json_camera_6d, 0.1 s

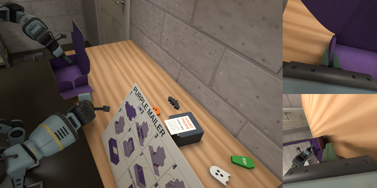R -253 33 873, -18 -19 97, 14 97 21, 0. L -457 -212 1143, 39 49 78, 49 61 -63, 9. Base. Camera 677, 6 -74 -67
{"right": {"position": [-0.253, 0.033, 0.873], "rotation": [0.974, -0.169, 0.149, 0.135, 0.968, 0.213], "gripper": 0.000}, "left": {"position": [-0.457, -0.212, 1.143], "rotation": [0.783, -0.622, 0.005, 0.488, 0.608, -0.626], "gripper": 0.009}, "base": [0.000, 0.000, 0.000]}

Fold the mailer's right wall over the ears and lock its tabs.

{"right": {"position": [-0.256, 0.031, 0.882], "rotation": [0.973, -0.171, 0.152, 0.137, 0.968, 0.212], "gripper": 0.000}, "left": {"position": [-0.457, -0.210, 1.145], "rotation": [0.785, -0.620, 0.007, 0.487, 0.610, -0.625], "gripper": 0.000}, "base": [0.000, 0.000, 0.000]}
